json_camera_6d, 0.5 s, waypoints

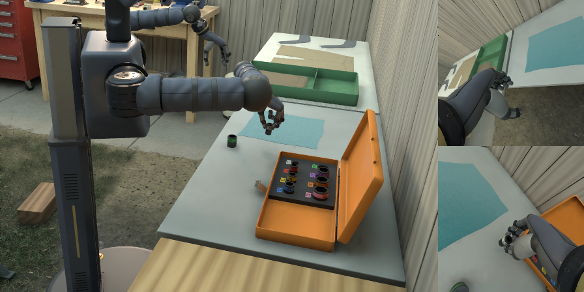R 177 -73 1600, -5 90 44, 100 1 10, 12, tips 15 33 124, 24 64 125, 6 57 124, -10 41 58, -21 40 53. L -12 -348 1903, -4 90 43, -97 7 -24, 60, tips 15 -9 124, 21 -84 126, 4 -85 125, -12 -85 122, -28 -87 109. Base. Camera 726, 5 -90 -44
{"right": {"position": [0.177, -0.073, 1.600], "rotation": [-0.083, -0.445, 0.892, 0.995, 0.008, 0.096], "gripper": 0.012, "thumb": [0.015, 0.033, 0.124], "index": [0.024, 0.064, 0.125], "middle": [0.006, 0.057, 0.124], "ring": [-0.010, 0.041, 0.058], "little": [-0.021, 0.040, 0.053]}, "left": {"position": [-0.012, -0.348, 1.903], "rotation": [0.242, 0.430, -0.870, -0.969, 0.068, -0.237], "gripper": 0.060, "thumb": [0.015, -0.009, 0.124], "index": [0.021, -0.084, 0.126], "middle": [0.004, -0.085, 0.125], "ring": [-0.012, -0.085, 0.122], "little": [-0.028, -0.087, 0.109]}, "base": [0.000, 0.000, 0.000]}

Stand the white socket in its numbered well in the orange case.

{"right": {"position": [0.245, -0.024, 1.512], "rotation": [-0.083, -0.446, 0.891, 0.995, 0.009, 0.098], "gripper": 0.000, "thumb": [0.016, 0.042, 0.121], "index": [0.022, 0.056, 0.123], "middle": [0.006, 0.055, 0.124], "ring": [-0.010, 0.042, 0.057], "little": [-0.021, 0.040, 0.052]}, "left": {"position": [-0.010, -0.347, 1.901], "rotation": [0.242, 0.432, -0.869, -0.969, 0.067, -0.237], "gripper": 0.060, "thumb": [0.015, -0.009, 0.124], "index": [0.021, -0.084, 0.126], "middle": [0.004, -0.084, 0.125], "ring": [-0.012, -0.085, 0.122], "little": [-0.027, -0.086, 0.109]}, "base": [0.000, 0.000, 0.000]}
